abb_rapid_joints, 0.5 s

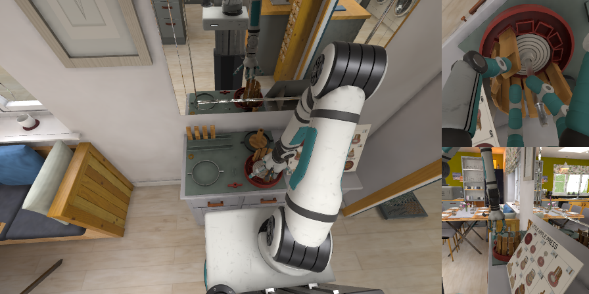R joints 19 38 133 65 3 -82, 424 -112 165, 13 0 -99, 99 -2 13, 28, tips 0 -22 146, 106 -34 135, 13 18 146, -12 17 146, -109 -35 133. Torso joints 934. Base. Camera 12 180 1022, 55 -5 -83, -9 -100 0
MoveAbsJ [18.7,38.3,133.2,65.4,2.5,-82.5], vmax, fine, tool0;
g_MoveTo 27.6;
Set_thumb [0.0,-21.9,146.5];
Set_index [105.8,-34.3,134.8];
Set_middle [13.0,18.2,146.4];
Set_ring [-12.5,17.1,146.4];
Set_little [-108.6,-35.3,133.2];
Set_torso [934.3];
Set_base [0.0,0.0,0.0];

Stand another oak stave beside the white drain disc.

MoveAbsJ [13.8,29.7,135.6,16.3,6.9,-28.4], vmax, fine, tool0;
g_MoveTo 27.9;
Set_thumb [0.0,-22.7,146.1];
Set_index [112.1,-36.4,129.3];
Set_middle [12.7,18.2,146.6];
Set_ring [-12.9,17.5,146.7];
Set_little [-111.3,-36.5,130.4];
Set_torso [928.9];
Set_base [-0.1,0.1,0.0];
